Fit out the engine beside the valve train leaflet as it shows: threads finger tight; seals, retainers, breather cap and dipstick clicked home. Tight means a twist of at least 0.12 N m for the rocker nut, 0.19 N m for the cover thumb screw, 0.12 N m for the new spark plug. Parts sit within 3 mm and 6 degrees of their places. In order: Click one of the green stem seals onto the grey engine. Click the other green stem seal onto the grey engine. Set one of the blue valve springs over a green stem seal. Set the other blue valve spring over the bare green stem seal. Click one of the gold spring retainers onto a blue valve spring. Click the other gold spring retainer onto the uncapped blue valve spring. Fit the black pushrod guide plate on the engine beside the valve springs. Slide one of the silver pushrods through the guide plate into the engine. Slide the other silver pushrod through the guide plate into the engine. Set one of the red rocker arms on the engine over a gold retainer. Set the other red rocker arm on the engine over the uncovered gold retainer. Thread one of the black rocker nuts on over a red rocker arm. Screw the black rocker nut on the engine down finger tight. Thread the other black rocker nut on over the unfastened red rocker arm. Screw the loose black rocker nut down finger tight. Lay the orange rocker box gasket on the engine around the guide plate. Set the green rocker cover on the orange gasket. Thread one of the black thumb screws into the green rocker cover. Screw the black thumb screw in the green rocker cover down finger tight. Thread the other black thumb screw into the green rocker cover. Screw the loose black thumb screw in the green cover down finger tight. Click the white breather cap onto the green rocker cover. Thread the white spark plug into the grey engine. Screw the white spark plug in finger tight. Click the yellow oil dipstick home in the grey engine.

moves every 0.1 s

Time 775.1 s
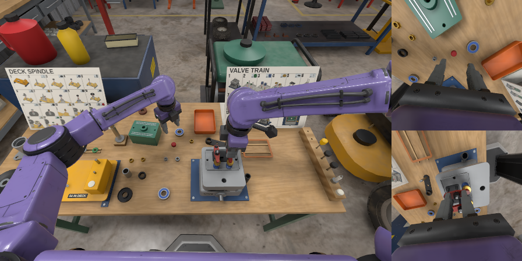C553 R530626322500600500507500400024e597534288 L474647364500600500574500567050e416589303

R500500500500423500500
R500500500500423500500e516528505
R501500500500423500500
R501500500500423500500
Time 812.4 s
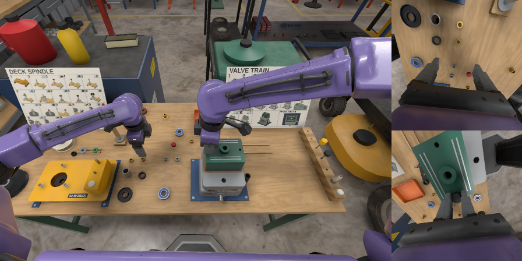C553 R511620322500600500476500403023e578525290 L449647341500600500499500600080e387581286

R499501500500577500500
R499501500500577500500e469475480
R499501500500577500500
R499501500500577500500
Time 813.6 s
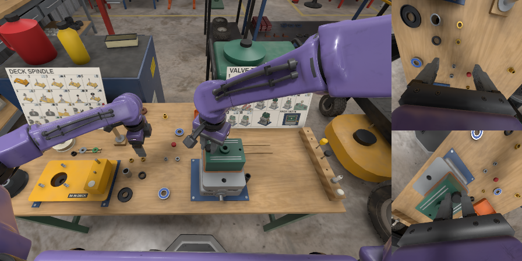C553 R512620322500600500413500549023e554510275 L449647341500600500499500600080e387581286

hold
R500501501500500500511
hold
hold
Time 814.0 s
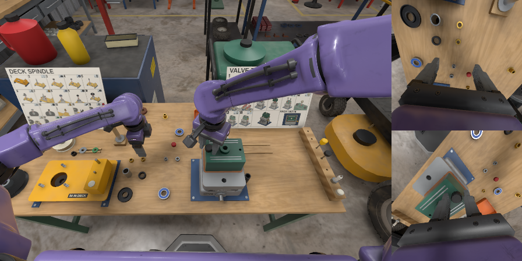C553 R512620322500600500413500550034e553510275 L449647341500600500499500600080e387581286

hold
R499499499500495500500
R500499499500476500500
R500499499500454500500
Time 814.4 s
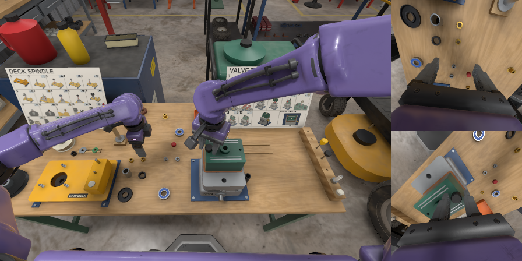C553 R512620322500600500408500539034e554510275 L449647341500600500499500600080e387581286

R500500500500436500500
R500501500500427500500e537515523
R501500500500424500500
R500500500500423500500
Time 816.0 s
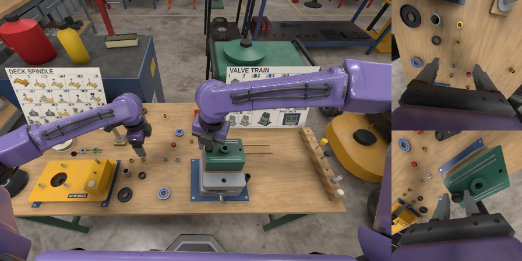C553 R511620322500600500597500475034e587540297 L449647341500600500499500600080e387581286

R501500500500423500500
R500501500500423500500e510532508
R500501500500423500500
R500501500500423500500
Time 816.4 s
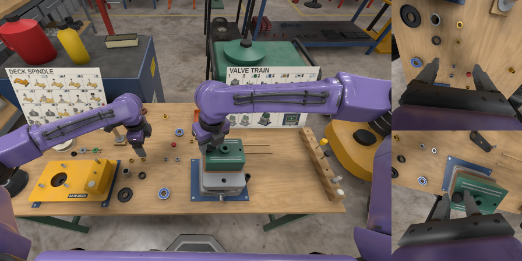C553 R511620322500600500583500555034e591550300 L449647341500600500499500600080e387581286

R501500500500423500500e507529505
R500500500500425500500
R500500500499435500500
R500500500500448500500
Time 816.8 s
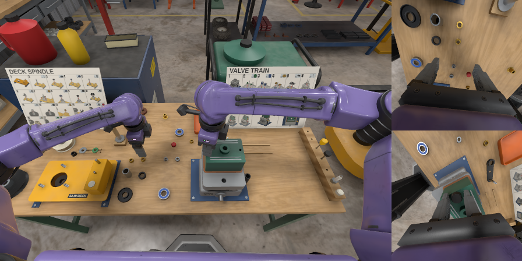C553 R511620322500600500521500598034e592558301 L449647341500600500499500600080e387581286

R500500500500466500500
R500500500
hold
R500500500500498500466
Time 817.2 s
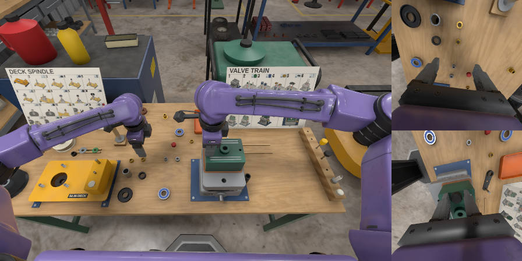C553 R511620322500600500499500600034e593561302 L449647341500600500499500600080e387581286

hold
hold
hold
R500500500500502500500
R500500500500508500500e500501500
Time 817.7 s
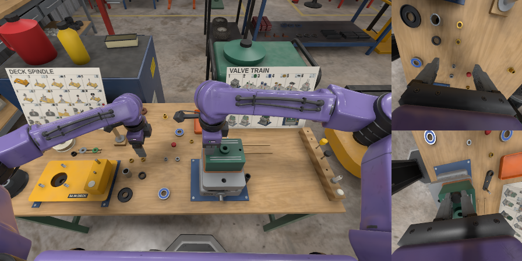C553 R511620322500600500499500600023e593561302 L449647341500600500499500600080e387581286

R500501500500518500500
R500501500500537500500
R500501500500555500500e499482497
R500501500500568500500
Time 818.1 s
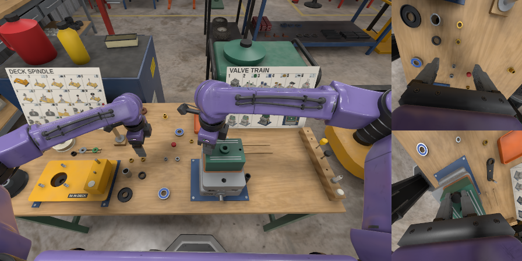C553 R511620322500600500539500592023e592558301 L449647341500600500499500600080e387581286

R500501500500574500500
R500501500500576500500e495474495
R500501500500577500500
R500501500500577500500
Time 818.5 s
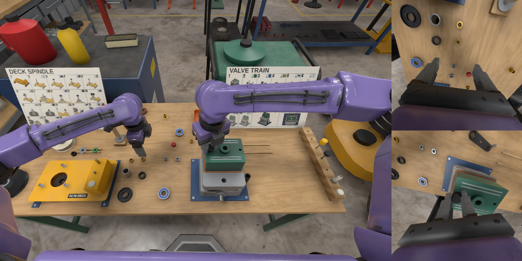C553 R511620322500600500594500535023e591549300 L449647341500600500499500600080e387581286

R500501500500577500500e491472493
R500500500500578500500
R500500500500578500500e489473491
R500500500500578500500
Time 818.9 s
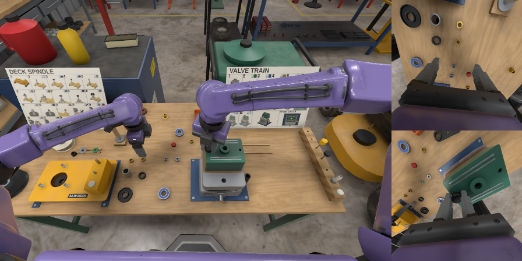C553 R511620322500600500588500453023e588540297 L449647341500600500499500600080e387581286

R500500500500577500500
R499500500500577500500e483471488
R499500500500577500500
R499500500500577500500
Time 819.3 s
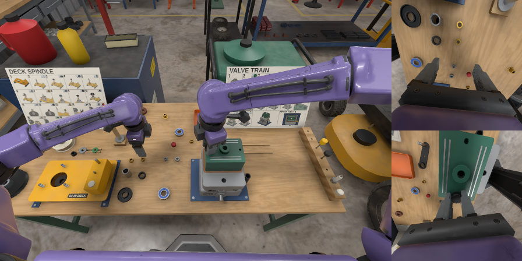C553 R511620322500600500525500403023e582531294 L449647341500600500499500600080e387581286

R499500500500578500500e476471484
R499500500500578500500
R499500500500578500500
R499500500500577500500e470474481
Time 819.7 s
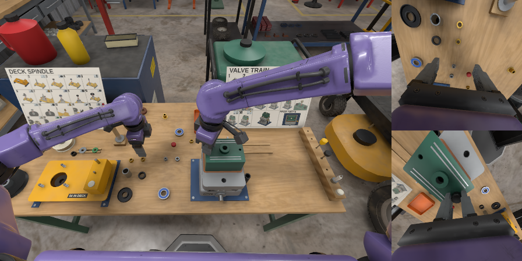C553 R511620322500600500444500417023e574521288 L449647341500600500499500600080e387581286

R499500500500577500500
R499500500500577500500
R499500500500577500500e465480478
R499500500500577500500
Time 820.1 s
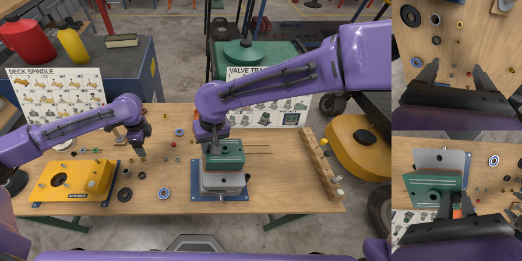C553 R511620322500600500401500486023e564514281 L449647341500600500499500600080e387581286

R500500501500574500500
R500500501500554500500
R500500501500531500500
R500500501500513500500
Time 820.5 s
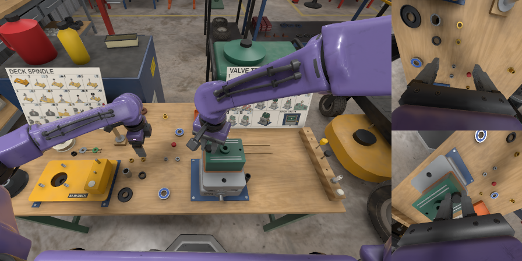C553 R512620322500600500409500541023e555511276 L449647341500600500499500600080e387581286

hold
hold
hold
R500500501500500500511
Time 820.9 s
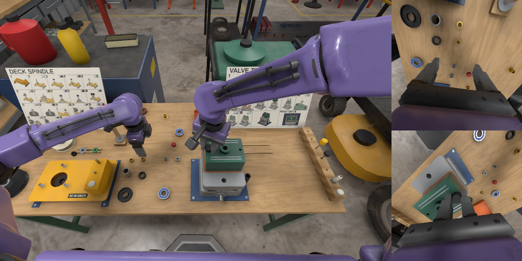C553 R512620322500600500410500543023e555510275 L449647341500600500499500600080e387581286

hold
hold
hold
R500500499500495500500
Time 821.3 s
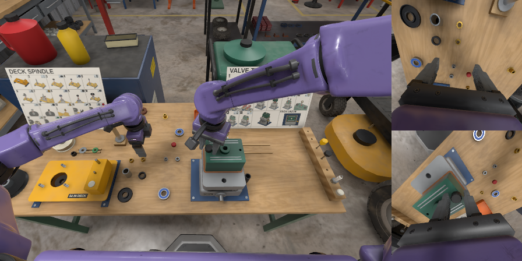C553 R512620322500600500410500543034e555510275 L449647341500600500499500600080e387581286

R500500499500476500500e514504508
R500500499500454500500
R500500500500436500500
R501500501500427500500e536517522
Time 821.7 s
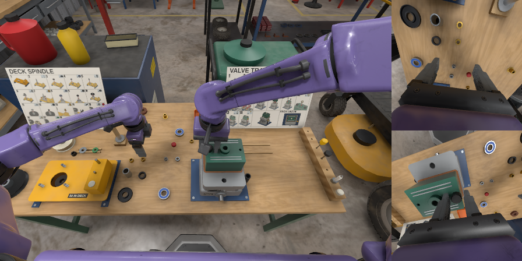C553 R511620322500600500400500497034e560512279 L449647341500600500499500600080e387581286

R500500500500424500500
R500500500500423500500
R500500500500423500500e534525522
R500500500500423500500
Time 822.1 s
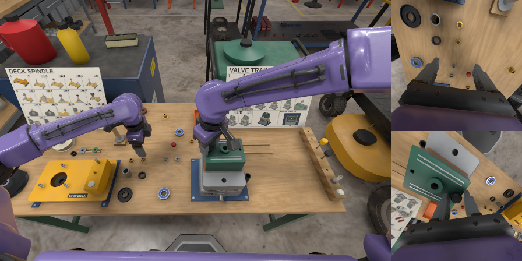C553 R511620322500600500435500424034e571518286 L449647341500600500499500600080e387581286

R500500501500423500500
R501500501501423500500e528529519
R501500501501423500500
R500500500500423500500
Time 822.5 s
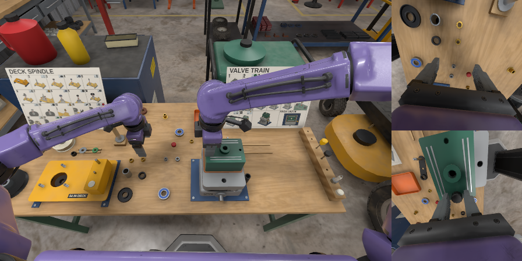C553 R511620322500600500513500401034e580528292 L449647341500600500499500600080e387581286

R500500500500423500500e522531514
R500500500500423500500
R500500500500423500500e518533512
R500500500500423500500
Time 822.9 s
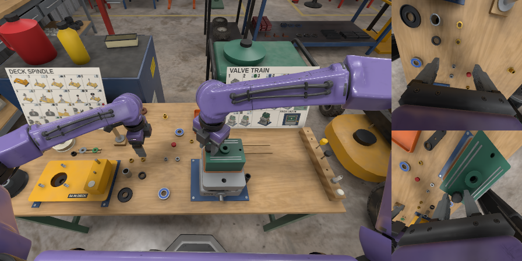C553 R511620322500600500582500443034e586537296 L449647341500600500499500600080e387581286

R500500500500423500500
R500500500500423500500e512530509
R500500500500423500500
R501500500500423500500
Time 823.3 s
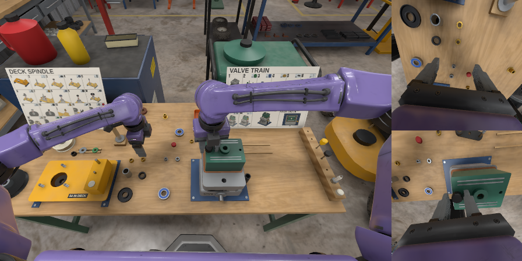C553 R511620322500600500597500523034e590546299 L449647341500600500499500600080e387581286

R501500500500423500500e509530506 L500500500
R500500500500423500500
R500500500500423500500
R500500500500425500500e505528504
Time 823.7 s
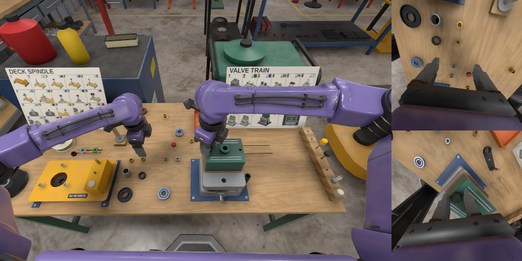C553 R511620322500600500548500588034e592555301 L449647341500600500499500600080e387581286

R500500500500434500500
R500501500500447500500
R500500500500466500500
hold
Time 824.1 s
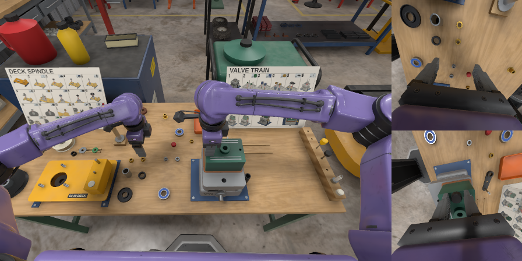C553 R511620322500600500495500600034e593561302 L449647341500600500499500600080e387581286

R500500500
R500500500500498500466
hold
hold
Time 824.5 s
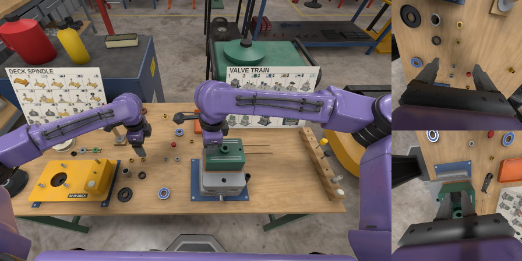C553 R511620322500600500491500600023e593562302 L449647341500600500499500600080e387581286

hold
R500500500500502500500
R500500500500508500500
R500501500500518500500
R500501500500537500500e499490499
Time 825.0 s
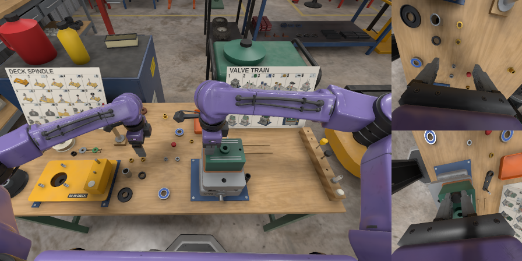C553 R511620322500600500502500600023e593561302 L449647341500600500499500600080e387581286

R500501500500555500500
R500501500500568500500
R500501500500574500500e496475496
R500501500500577500500
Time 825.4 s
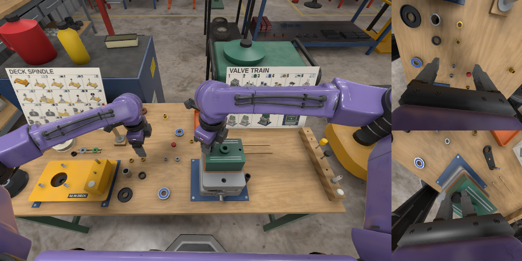C553 R511620322500600500567500575023e592555301 L449647341500600500499500600080e387581286

R500501500500577500500e495476495
R500501500500577500500
R500501500500577500500
R500501500500578500500e490471492
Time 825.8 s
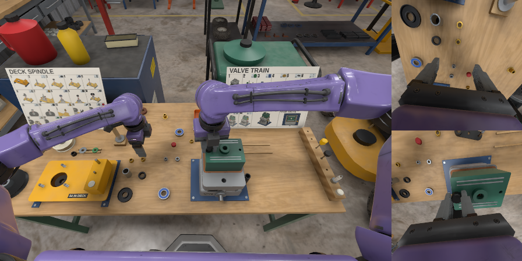C553 R511620322500600500600500501023e590546299 L449647341500600500499500600080e387581286

R500501500500578500500
R500500500500578500500e488472491
R500500500500577500500
R499500500500577500500
